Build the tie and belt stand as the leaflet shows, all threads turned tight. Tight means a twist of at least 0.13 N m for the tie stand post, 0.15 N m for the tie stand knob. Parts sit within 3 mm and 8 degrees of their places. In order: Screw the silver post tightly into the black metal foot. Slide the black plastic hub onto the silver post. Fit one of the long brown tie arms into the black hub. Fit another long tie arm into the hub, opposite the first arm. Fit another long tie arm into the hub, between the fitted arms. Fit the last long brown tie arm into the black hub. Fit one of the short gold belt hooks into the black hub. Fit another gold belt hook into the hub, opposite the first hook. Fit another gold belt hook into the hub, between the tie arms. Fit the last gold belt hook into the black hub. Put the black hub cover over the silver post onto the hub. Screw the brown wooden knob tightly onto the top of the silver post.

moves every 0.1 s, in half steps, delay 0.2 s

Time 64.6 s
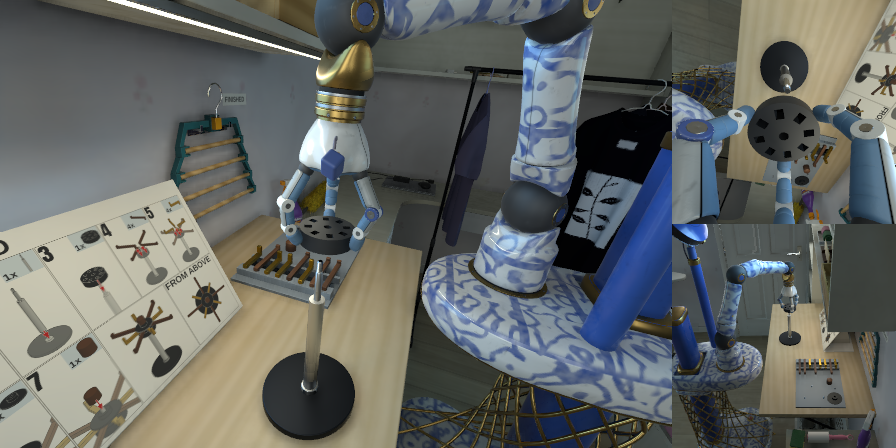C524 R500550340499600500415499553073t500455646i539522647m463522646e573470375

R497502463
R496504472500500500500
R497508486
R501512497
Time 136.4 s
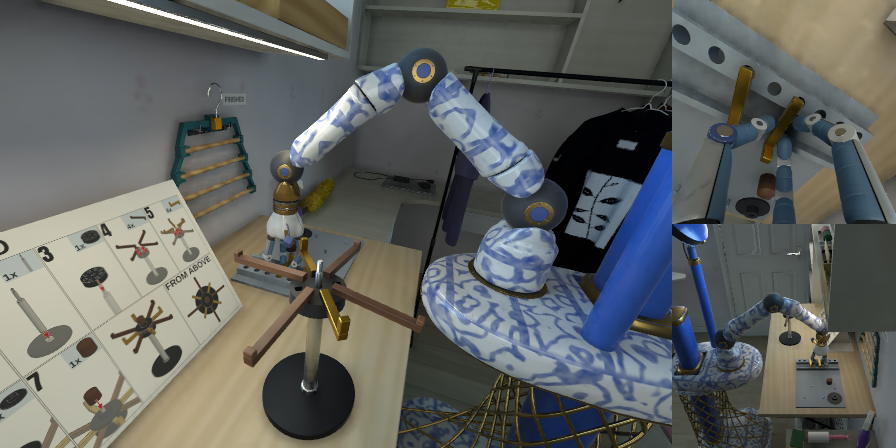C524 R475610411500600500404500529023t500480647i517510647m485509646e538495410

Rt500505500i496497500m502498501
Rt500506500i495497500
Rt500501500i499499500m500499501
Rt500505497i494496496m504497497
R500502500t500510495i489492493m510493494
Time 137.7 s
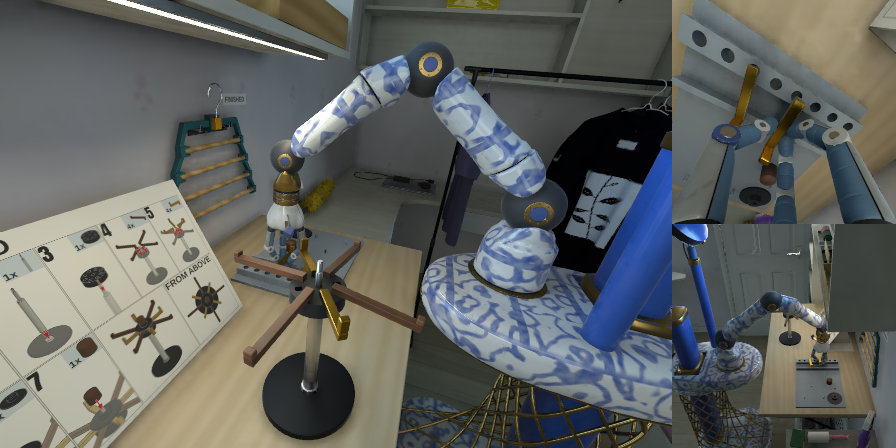C524 R475604411500600500404500529008t500484646i507507643m493507643e541492409

R500494500
hold
hold
R502482493501496502500
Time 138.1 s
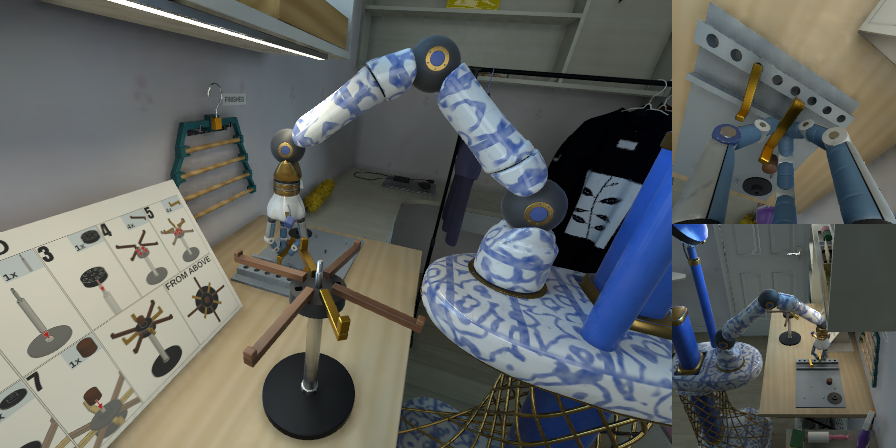C524 R475599411500600500404500529008t500484646i507507643m493507644e543490409

R503464480501488508500
R505454457501474519500
R508450437502458527500
R510442417508446533500i495494497m504495497
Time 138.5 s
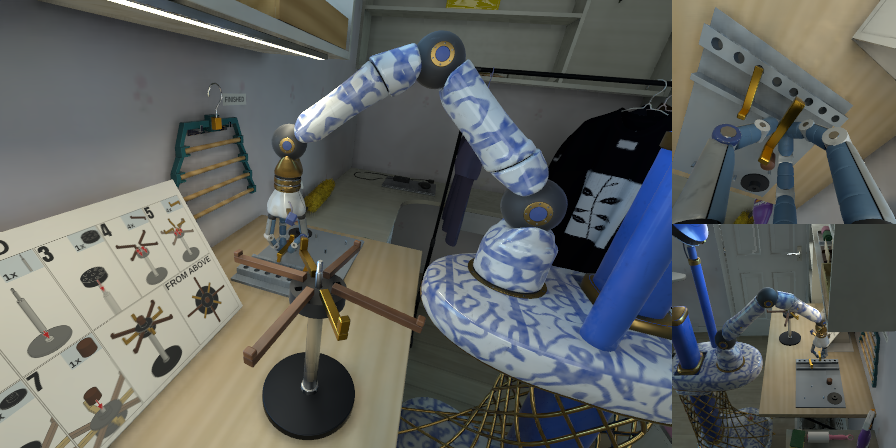C524 R475595409497600500403497525008t500484646i507507643m493507644e546487408

R508434403511436536500t500511495i494493496m506494496
R507428399514430531500t500512494i492493495m507493495
R504426402518430521500t500513494i492492494m508493494
R500422402520428514500
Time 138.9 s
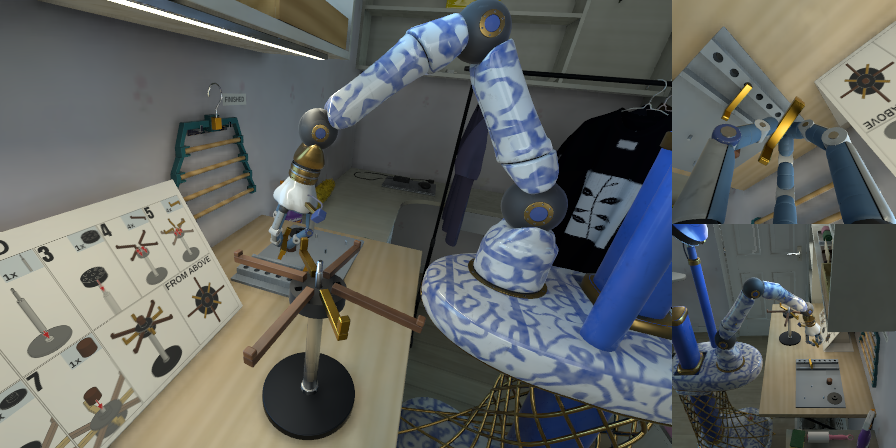C524 R476582392472596499405472485008t500484646i507507643m493507643e560475401

R497420405522428507500
R497420405524426502500
R498426403526426496500
R504434396529424491500
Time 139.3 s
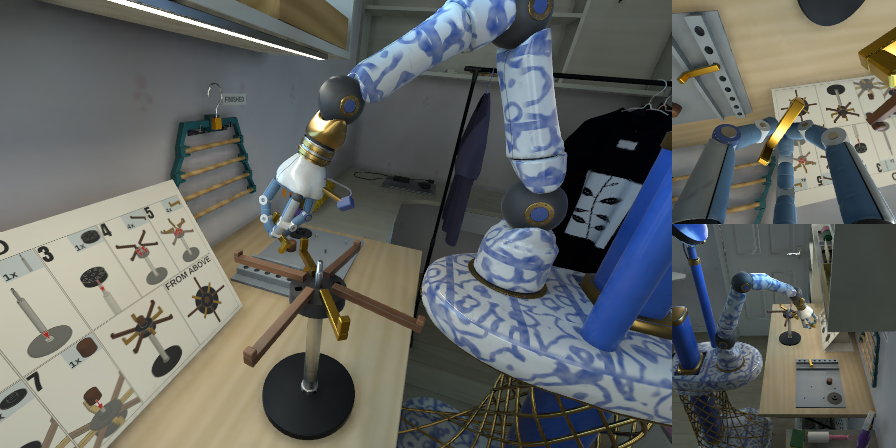C524 R476565370462592495433468433007t500484646i506507643m494507643e570470395

R512448389533424485500
R519468386538430477500
R523488391538436471500
R521510409533450473500
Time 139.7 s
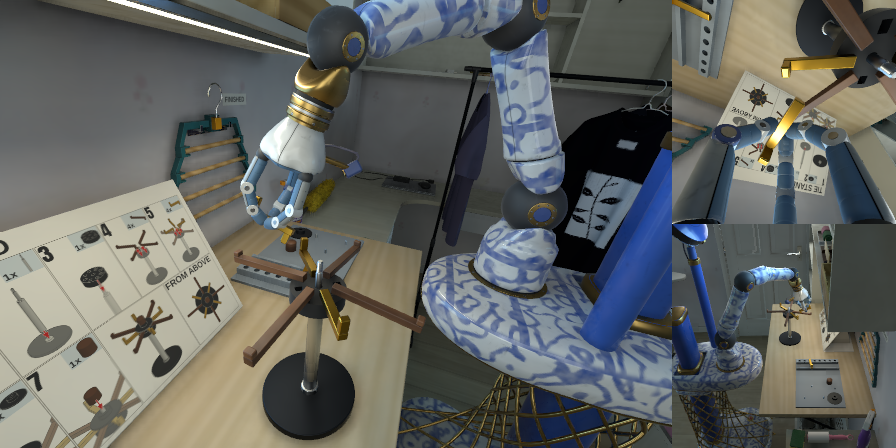C524 R478550346470595496482490402007t500484646i506507643m494507643e564472391

R518526434522464479500
R510538464512480487500e462536472
R503540490t500510495i495494496m505494497e480518497
R501526502t500509496i497495498m502496498
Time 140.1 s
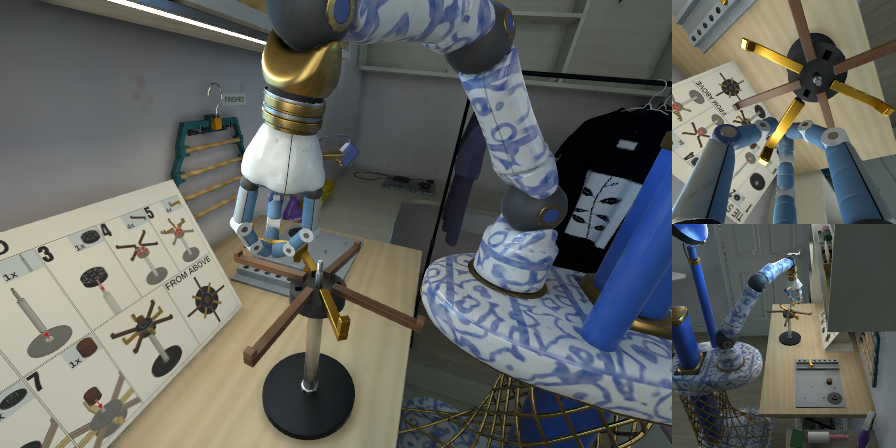C524 R484551327488599511522514404007t500484646i506507643m494507643e548483378

hold
hold
hold
hold
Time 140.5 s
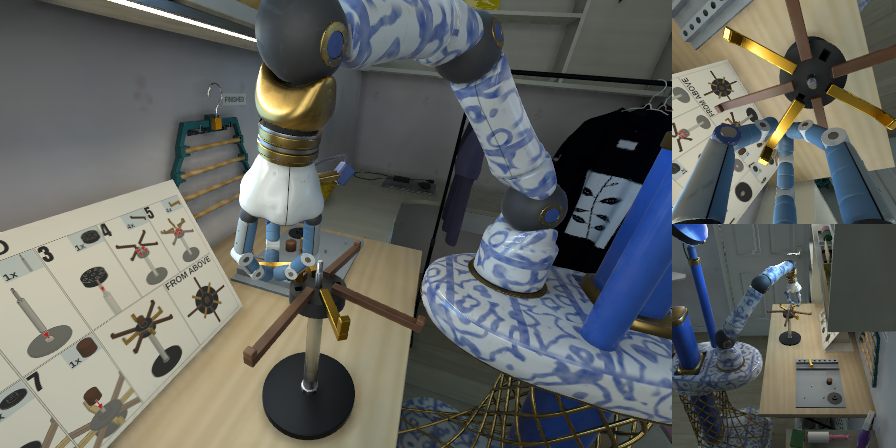C524 R484557326490599513525515404008t500484646i507507643m493507643e545486378

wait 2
R503502497497490499500
R504506492497482497500
R502510495497488497500
R499514498
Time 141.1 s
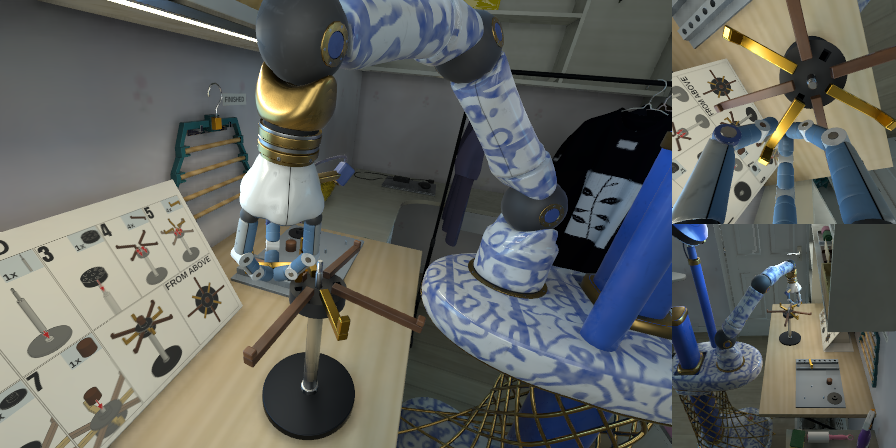C524 R484557325490599512528514405008t500484646i507507644m493507643e546486378

R500518500
R501520502
R501518502
R501516502
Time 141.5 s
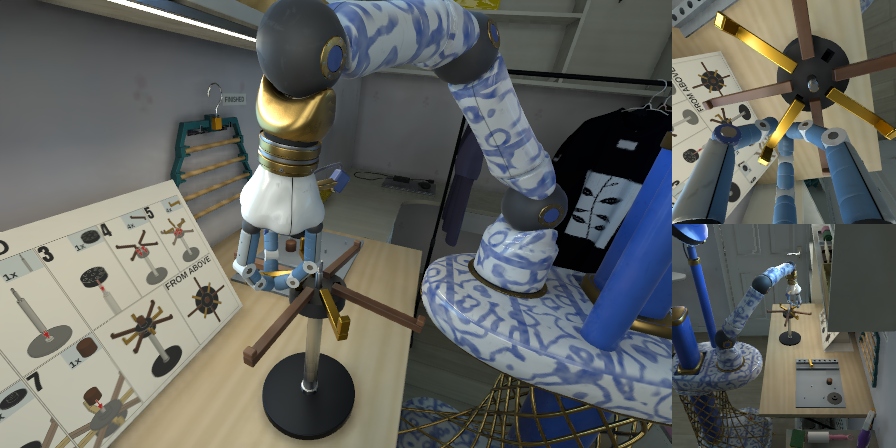C524 R485560324490599510533513406008t500484646i507507644m493507643e545486379

R500510500
hold
hold
Rt500507496i497496497
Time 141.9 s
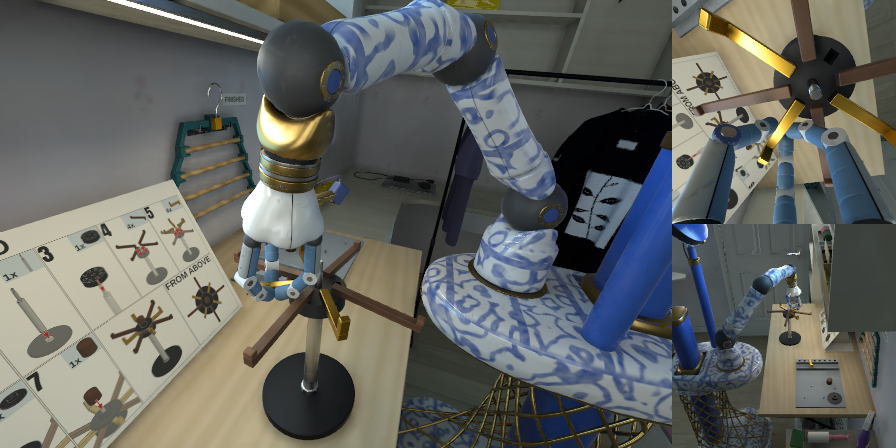C524 R485564325490599510533513406008t500484646i506507643m493507643e544487379

Rt500503499i499498499m501498499
Rt500499500i501500500m499500500
Rt500499500i501501500m499501500
Rt500499499i502501500m498501500
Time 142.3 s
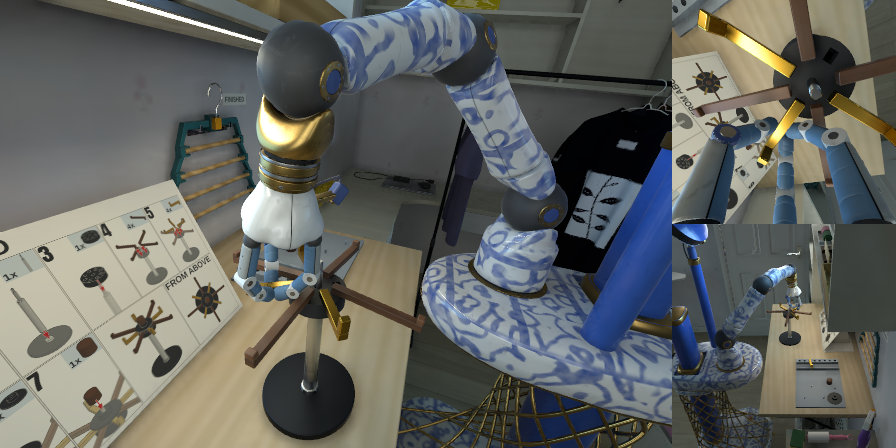C524 R485564325490599510533512406008t500483646i506507643m493507643e544487379

Rt500498499i503501500m498501500
Rt500497500i504501501m497501500
Rt500498500i504501501m498501500
Ri503501501
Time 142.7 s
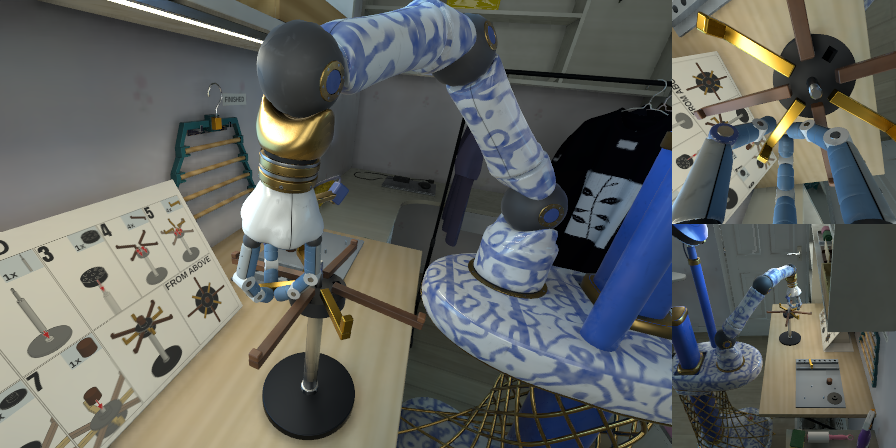C524 R485564325490599510533512406012t500481646i508508643m491508643e544487379

Ri503501501
hold
R500498500
R500494500
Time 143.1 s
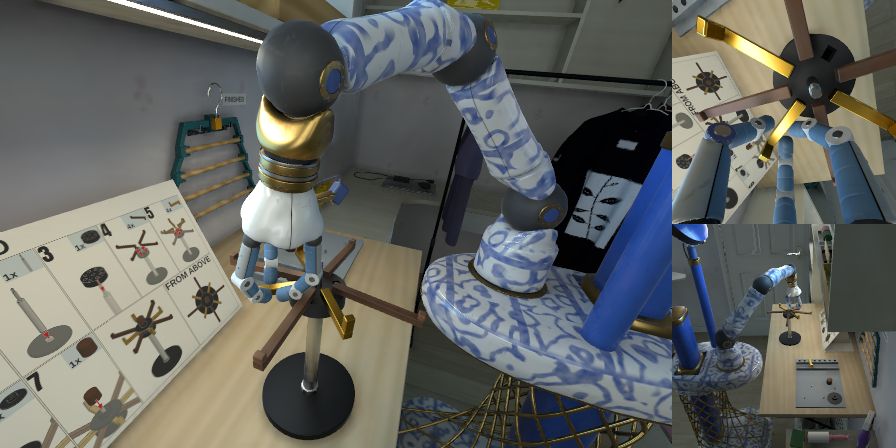C524 R485563324490599510533512406016t500479646i510509644m489509643e544487379

R503480501i502501500
R501464502i501500500
R499452513496506506500i502500500m498500501
R496450529488514513500t500501500i506500502m493501503
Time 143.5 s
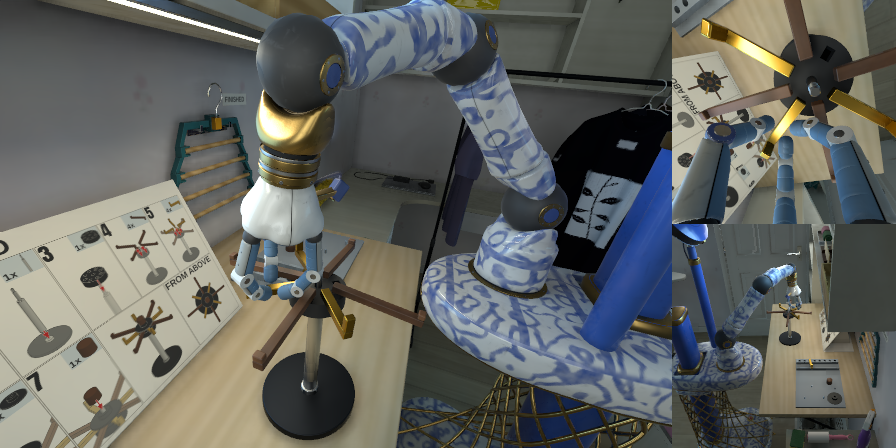C524 R485562324490599510533512406018t500479646i512510644m489509643e545486379

R494454558474528522500
R491466585462544529500
R492492603460560524500
R492520610464572513500i500500501
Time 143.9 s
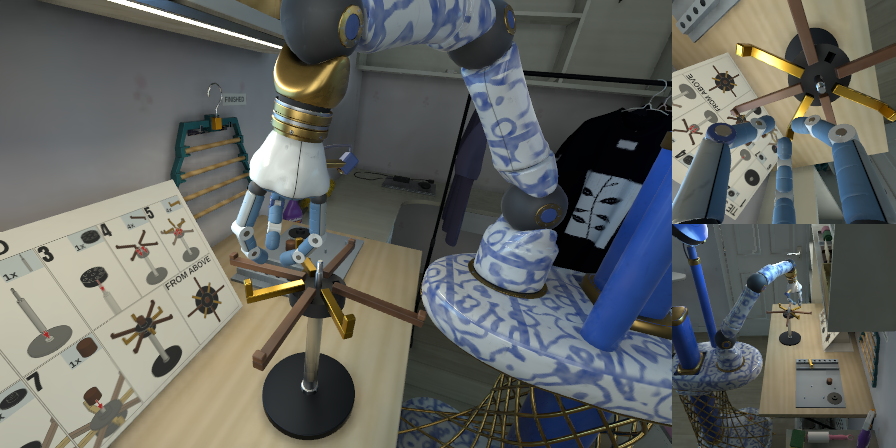C524 R483551331481598501521505402023t500480646i516510645m484510646e554478386

R491540608470576505500
R495552607474578499500
R497558601477578496500
R499562599478578493500
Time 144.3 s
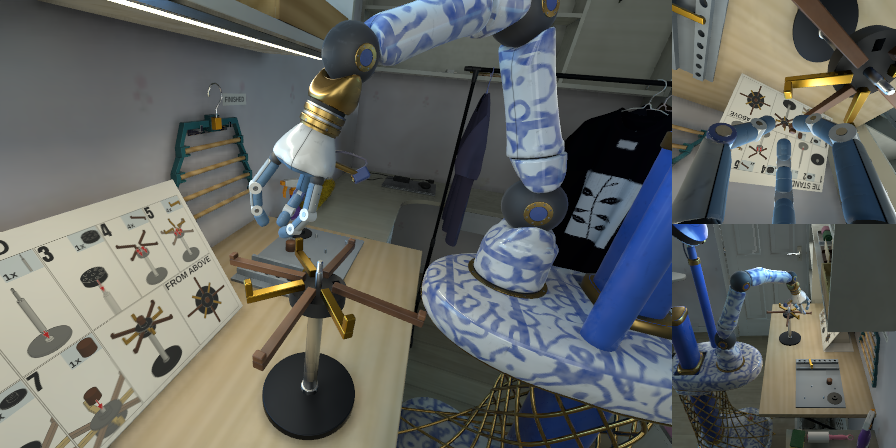C524 R481554354466593490469478407024t500480646i518510647m482510646e572469395

R500566598479578491500
R505568599481578488500
R513570591484576480500
R520572587486574473500
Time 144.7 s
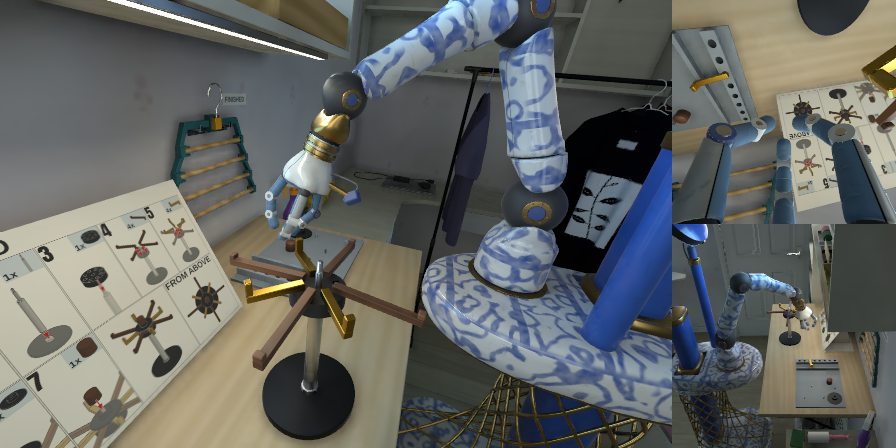C524 R480568377466594494421468447024t500480646i517510647m482510646e571470398

R524574581489570470500
R529570570494564468500
R527564554498552471500
R518558538500536478500
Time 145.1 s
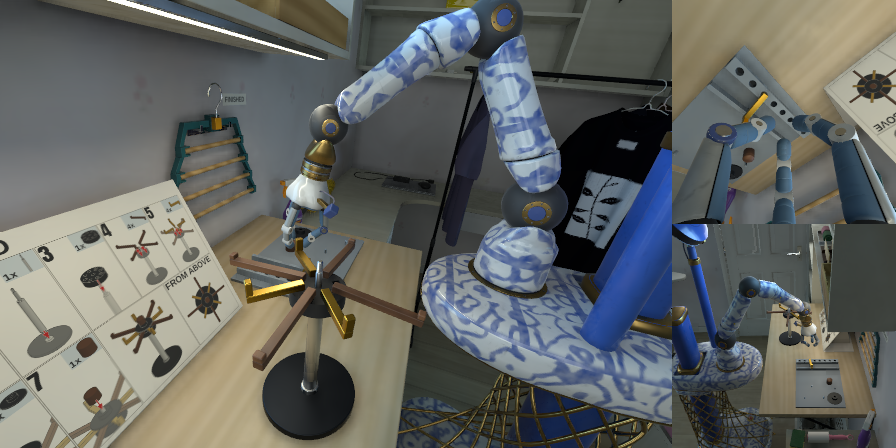C524 R484585397483598498402483502024t500480646i517510647m482510646e561475403

R510550522501520487500
R505542507
R501524502
R500508500
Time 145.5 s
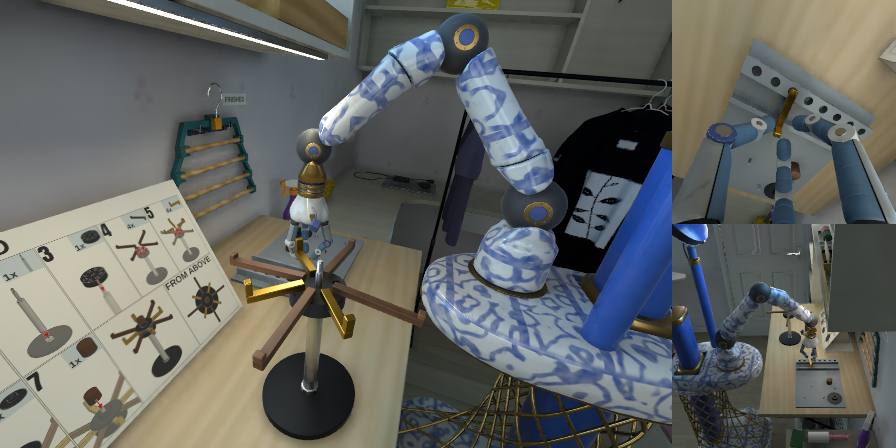C524 R489598406500600500405500531024t500480646i517510647m482510646e551482406

hold
hold
hold
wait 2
R494504502500486500500
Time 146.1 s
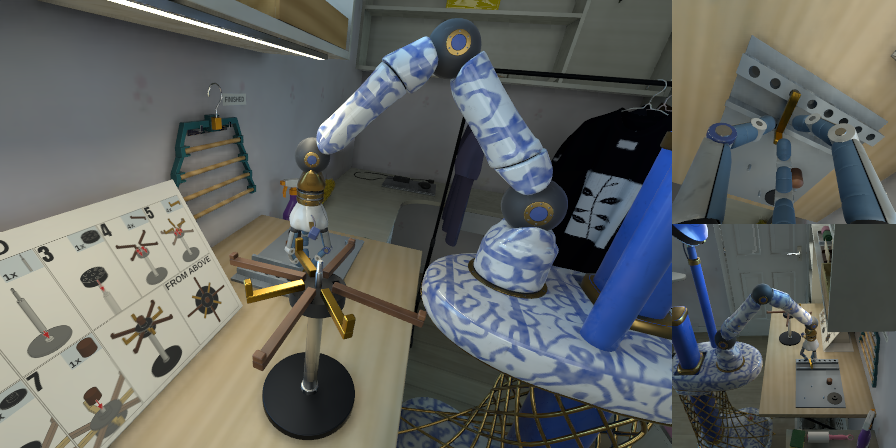C524 R489601406500600500405500531024t500480646i517510647m482510646e550483407

R490508502500474500500
R490516502500480500500
R496522501500490500500
R498526501
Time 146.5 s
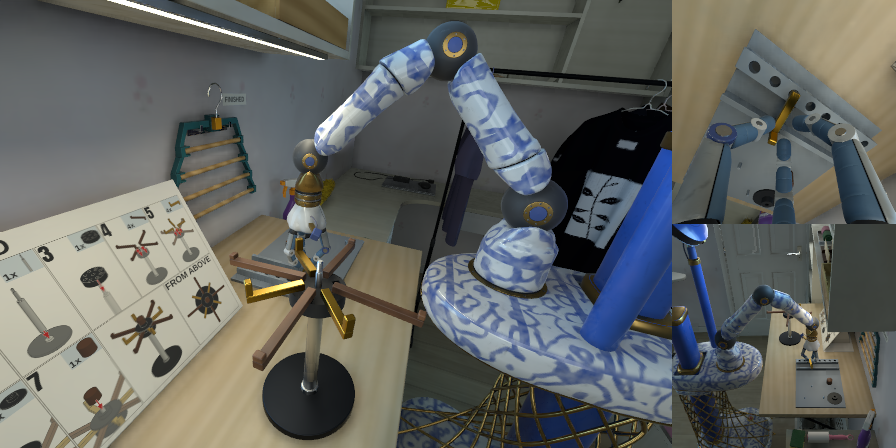C524 R488603406500600500402500520024t500480646i517510647m482510646e549484408

R500526500500498500500
R500524500
R500520500
R502512499
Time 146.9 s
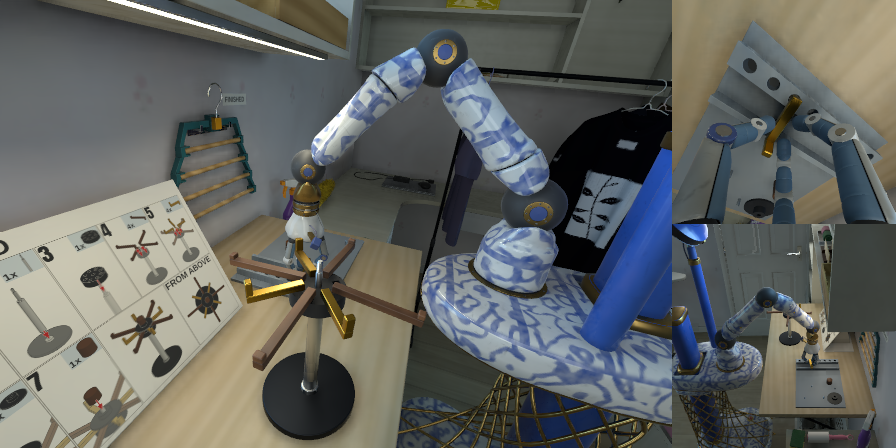C524 R487608407500600500401500517024t500480646i517510647m482510646e545488409

hold
R500502500i503501501
Rt500502500i500500501m502499500
Rt500504500i498499501m503498500
Rt500504500m503498500
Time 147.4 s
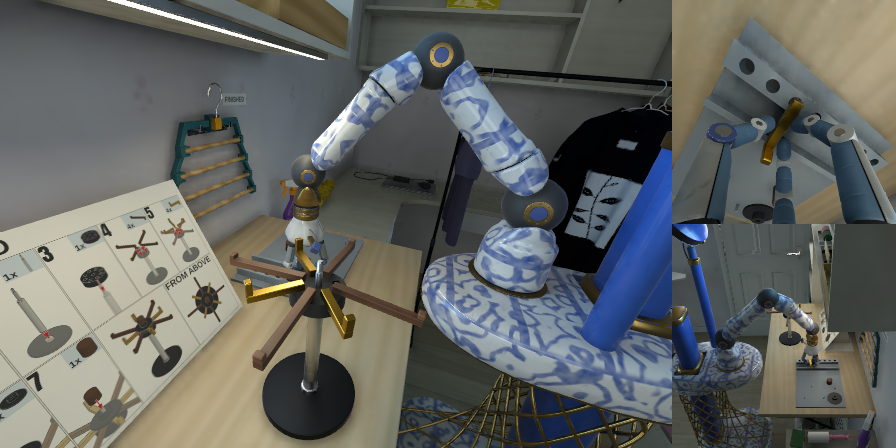C524 R487610407500600500401500517022t500480646i515509645m482510646e544489409

Rt500504500i498498501m504498500
Rt500499500i502500500m504498500
Rt500504498i496496498m505497498
Rt500510495i490493494m509493494
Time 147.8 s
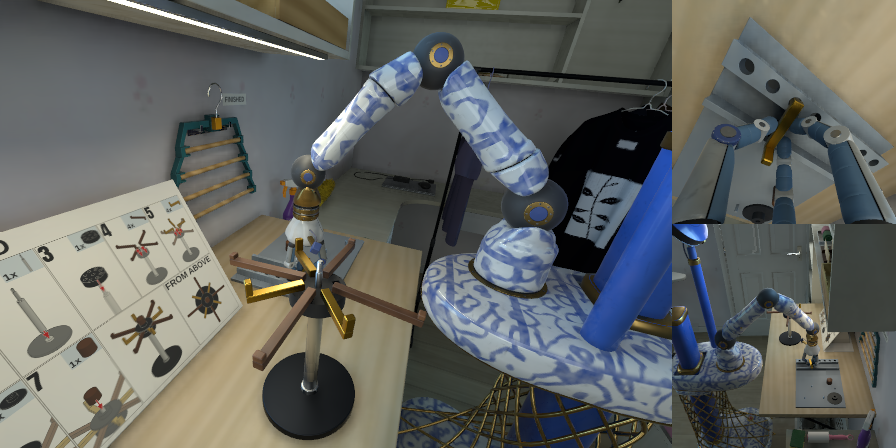C524 R487611407500600500401500517016t500483647i512508646m486509647e544489409

Rt500514493i485491491m512492491
R500498500t500509496i493494496m505495497
R500486500m504496497
R500474500i498495498
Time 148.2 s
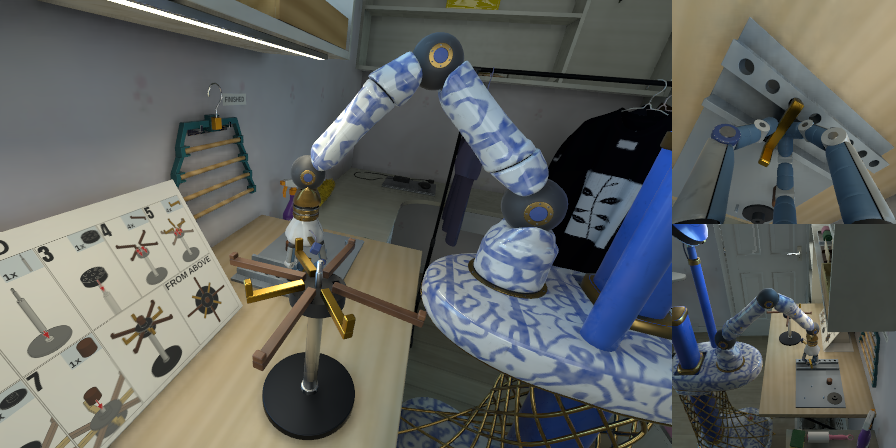C524 R487611407500600500401500517008t500484646i506507643m492507643e544489409

R500464500i497495497
R500460500e523482504
R500462500
R500466500
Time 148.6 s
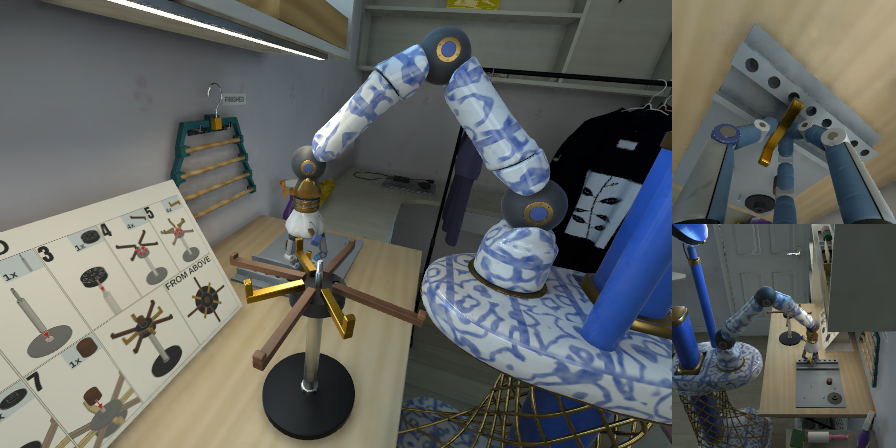C524 R487605406500600500401500517008t500484646i506507643m492507643e547486408

R502480499
R500494500
hold
hold
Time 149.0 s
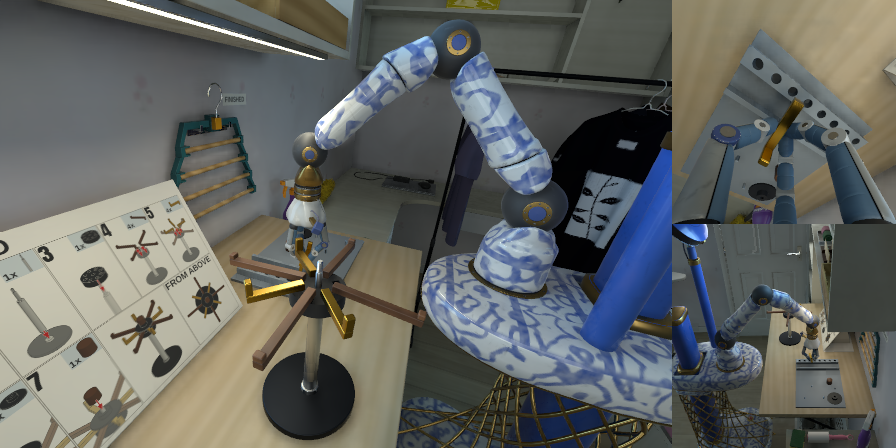C524 R487599407500600500401500517008t500484646i506507643m492507643e550484409

R502484495499504503500
R508466486499508509500
R517454470496516518500
R523448453493526528500
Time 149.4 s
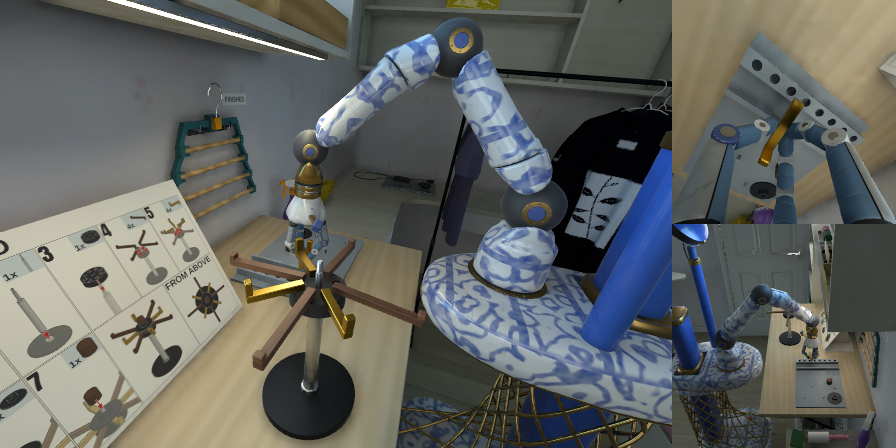C524 R487597406498600500402498519008t500484646i506507643m492507643e551483408

R533438439489536534500
R535430427485540535500
R535426423483538528500t500509496i496494497m503495498
R533424422480534516500t500511495i494493496m505494497
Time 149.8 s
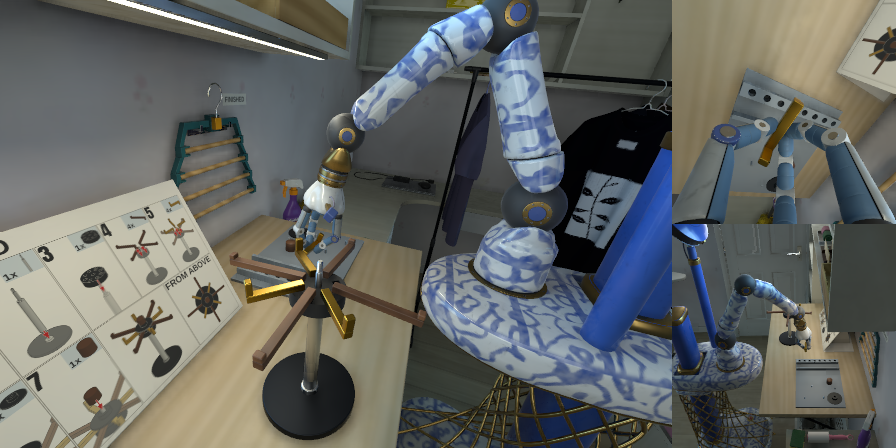C524 R493584394476597497411479541008t500484646i506507643m492507643e567472401

R529422423479532506500t500512495i493492495m506493496
R529424423478530500500t500512494i492492494m508493494
R530428420479530491500
R530432414481532484500m508493495
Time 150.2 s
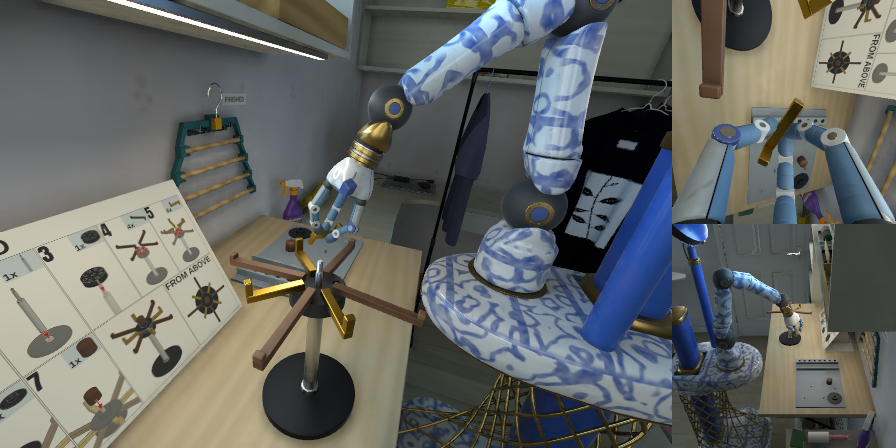C524 R500567377464593492428478566007t500484646i505507643m492507643e589465390

R525442407486534473500
R524454404489534464500
R521470402494534455500
R519486408499530451500
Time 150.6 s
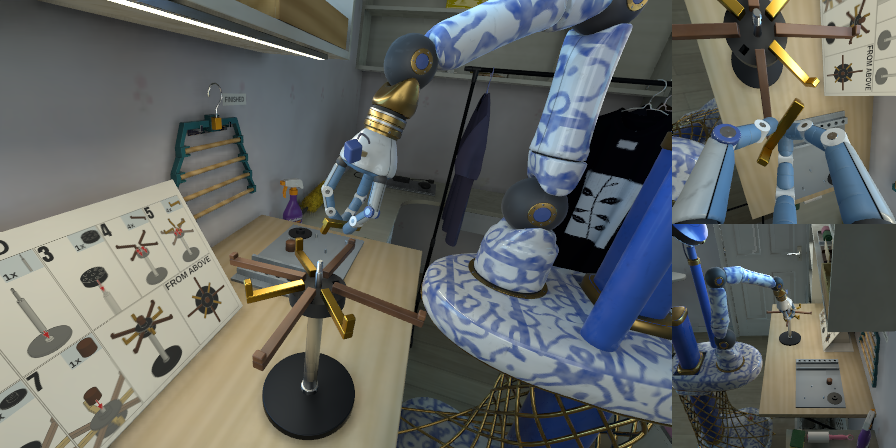C524 R507553357475596489446496584007t500484646i505507643m493507643e597464387

R513506427502524459500
R510522447501518470500
R505532473500508483500
R501534491498502494500t500510495i495493496m505495496
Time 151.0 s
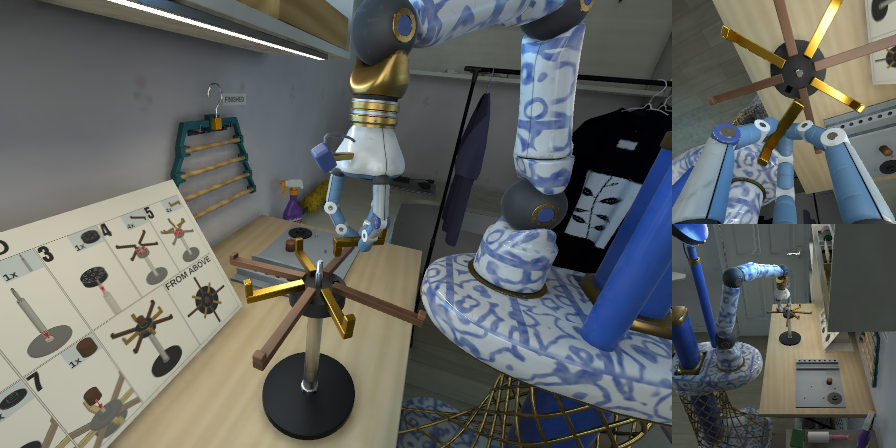C524 R512552339504599491466510594007t500484646i505507643m493507643e578467387

R500522500t500508496i498495498m502496498
hold
hold
hold
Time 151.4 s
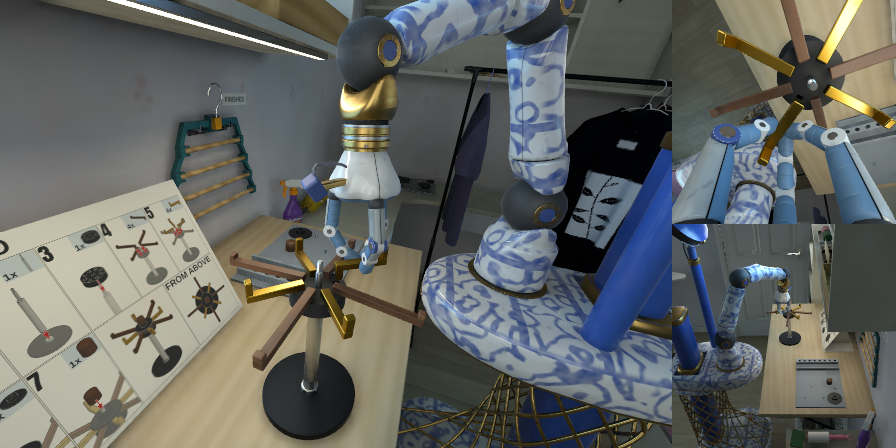C524 R512557337509599490469512594008t500483646i506507643m492507643e571469387

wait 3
R498500505498488501500
R495502510498480501500
R496508508498486501500
R499514503
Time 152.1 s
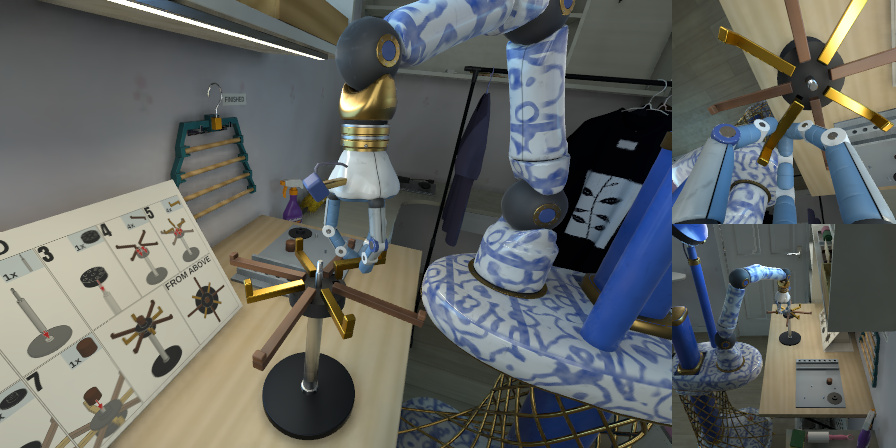C524 R512557338509599490463513592008t500483646i506507643m492507643e571469387

R500516500
R500518500
R500518500
R500516500
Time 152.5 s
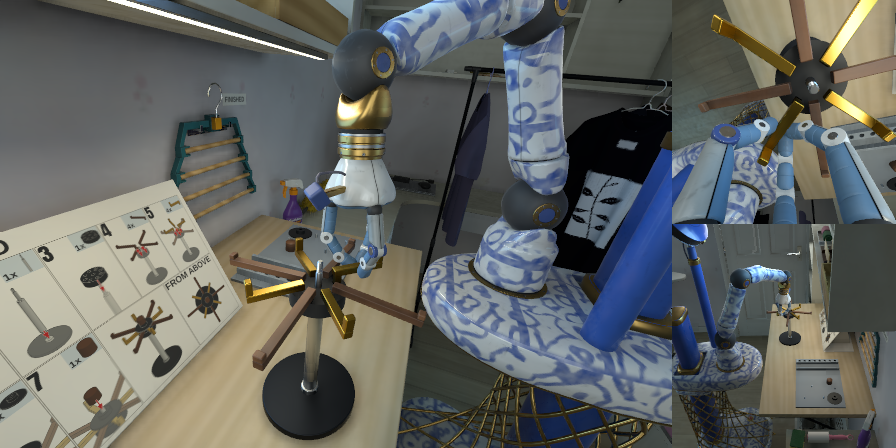C524 R512561338509599489460513591008t500483646i506507643m492507643e570470387

R500510500
hold
hold
Rt500506497i498496498m502497498
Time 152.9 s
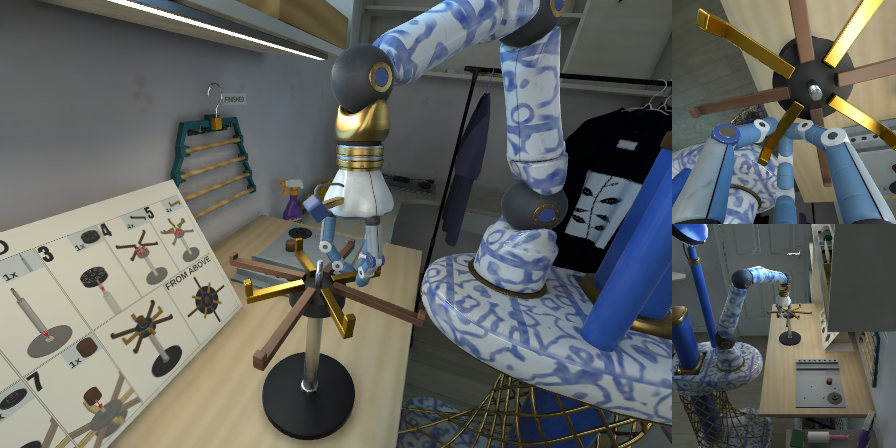C524 R512564338509599490460513591008t500483646i506507643m492507643e569470387

Rt500502499i499498499m501499499
Rt500499500i501500500m499500500
Rt500499500i501501500m499501500
Rt500499500i502501500m498501500
Rt500498499i503501500m498501500
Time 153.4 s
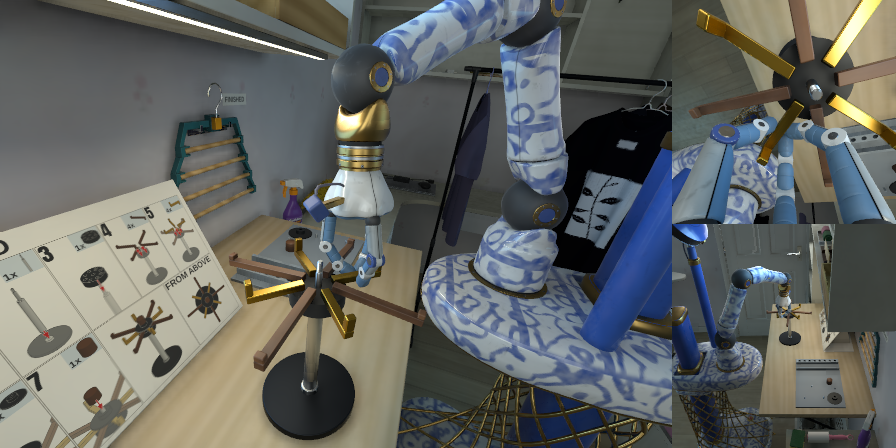C524 R512564338509599490460513591009t500482646i506507643m492507643e569470387

Ri503501500m498501500
hold
R498500501i503501500
Rt500501500i503501501
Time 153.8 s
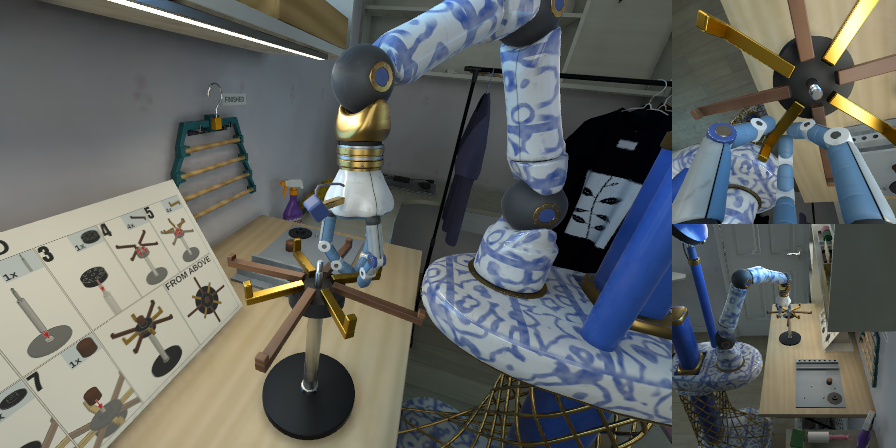C524 R512563338509599490460513591014t500480646i508508643m490508643e569470387

hold
R500498500
R500492500
R500476500
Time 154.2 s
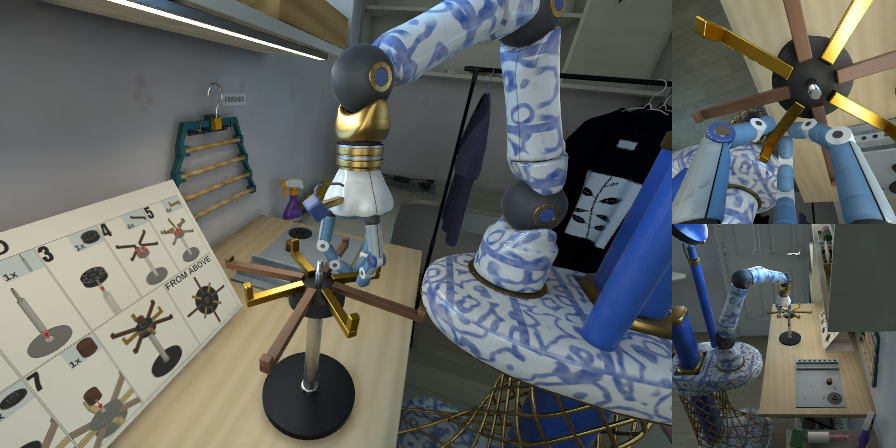C524 R512563338509599490460513591015t500480646i509509643m489509643e569470387

R501460502501500502500i502500501m499500501
R499454520502502510500t500499501i504501502m496501502
R495456543501506521500t500496501i508502502m493503502
R490466570502510533500t500490501i512505502m488505502
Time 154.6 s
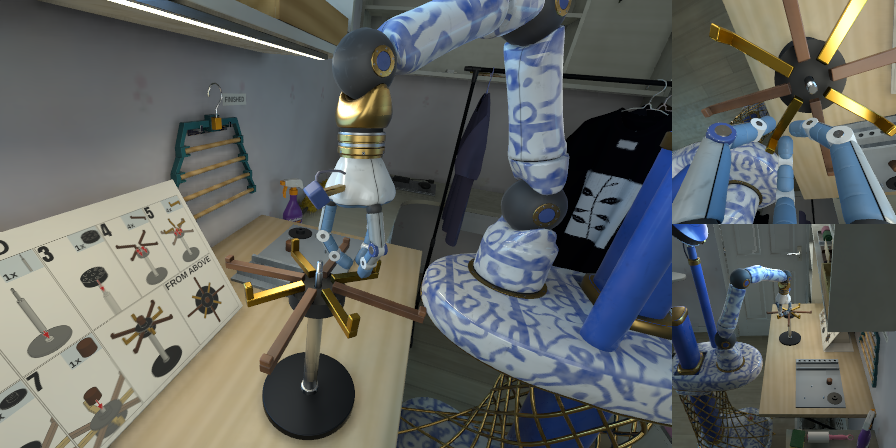C524 R511558339509599490460513591016t500480646i511509644m489509643e571469387

R486478593503512544500t500489500i513506501m487506501
R481498608506512538500m490505501
R479518615507512529500
R473534617508510521500
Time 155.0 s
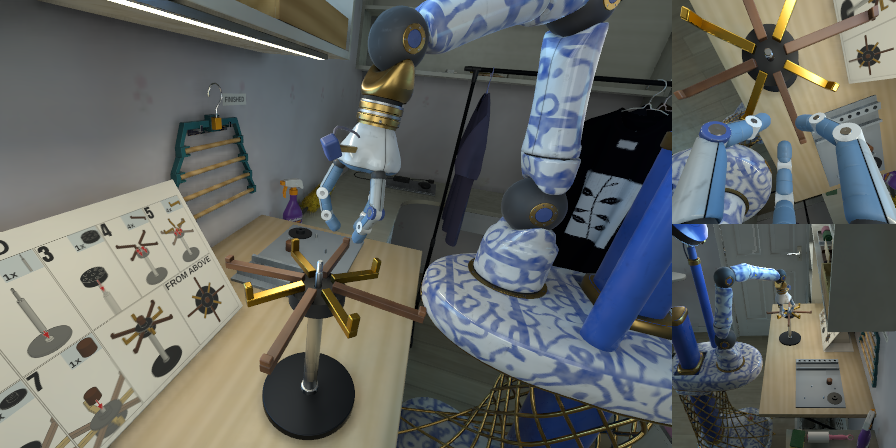C524 R508551353483598491464502593037t500472647i522513646m478513646e591464387

R476542612507510514500
R475548610507510508500
R474550608508508505500
R472554609510508503500
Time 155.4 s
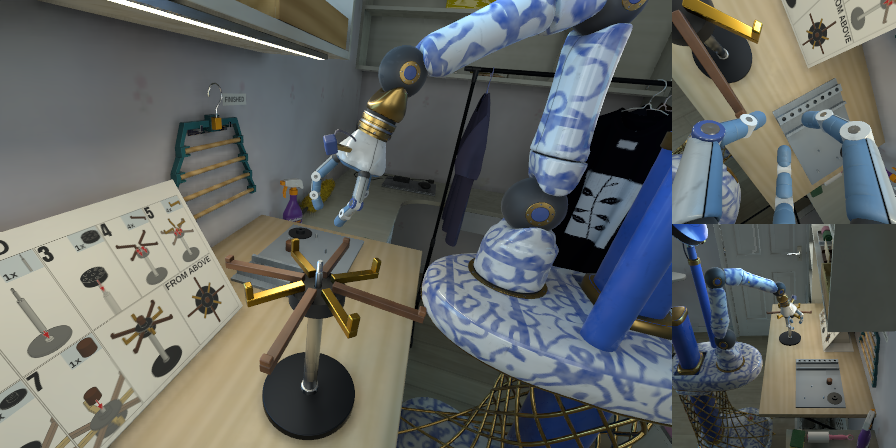C524 R502557379466594498473493596047t500468646i527516646m473516646e597464387

R474556608509508501500
R474556606506508500500
R472554607506508498500
R470552609504508494500
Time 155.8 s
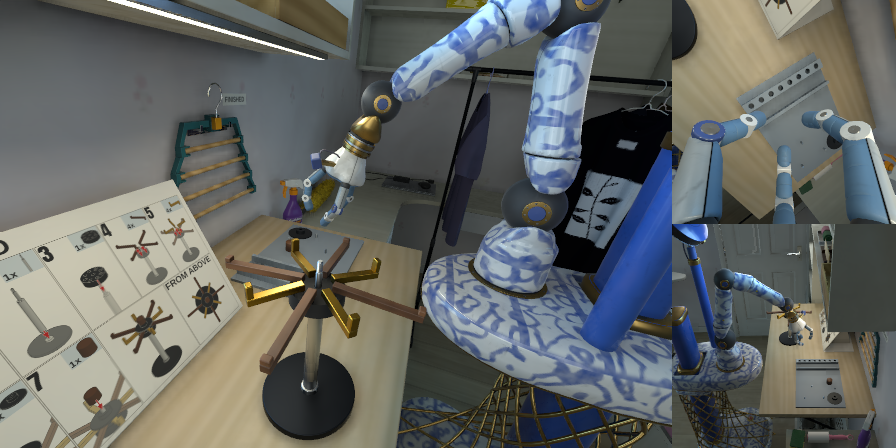C524 R496569403464593505479487597047t500468646i527516646m473516646e586465394

R472552609504508492500
R471552611501508491500e435538567
R471548611500508487500e437548573
R470544614495508481500
